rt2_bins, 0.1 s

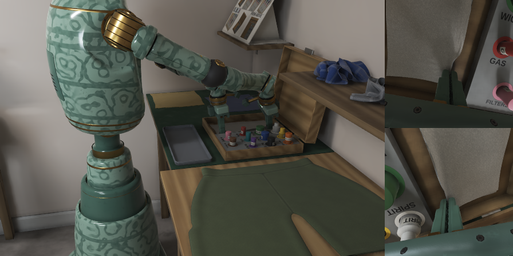R 643 -157 35, 26 17 -95, 16 96 21, 2. L 444 -118 31, 13 -3 -99, -17 -99 0, 2. Base. Camera -202 -1396 630, 35 86 -38, 93 -38 -1

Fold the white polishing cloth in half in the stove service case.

0 128 128 128 128 128 128 224 128 128 128 128 128 128 224 128 128 128
